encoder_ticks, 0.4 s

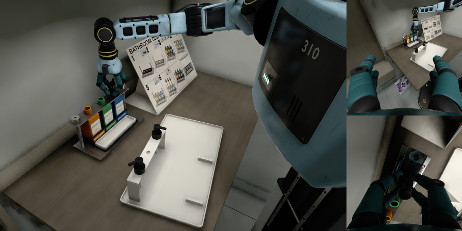R joints 40 61 -44 80 68 -87 -161, 486 -439 1016, 0 -1 -100, -99 15 0, 9, tips 20 -10 132, 19 16 131, -19 12 132, -19 -11 131. L joints -28 33 51 130 -63 91 -149, 326 283 1238, 37 -85 -37, -93 -37 -8, 112, tips 19 66 131, 19 -66 131, -19 -66 131, -19 66 131. Torso joints 881. Base. Camera 337 321 1506, -9 -77 -63, -100 7 5
2502,2740,1552,2957,2822,1063,215,9,20,-10,132,19,16,131,-19,12,132,-19,-11,131,1733,2423,2627,3531,1331,3080,347,112,19,66,131,19,-66,131,-19,-66,131,-19,66,131,881,0,0,2048

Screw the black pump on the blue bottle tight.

2495,2740,1560,2958,2822,1066,285,0,19,4,125,19,-4,123,-19,-11,121,-19,9,122,1733,2423,2628,3531,1331,3080,347,112,19,66,131,19,-66,131,-19,-66,131,-19,66,131,881,0,0,2048
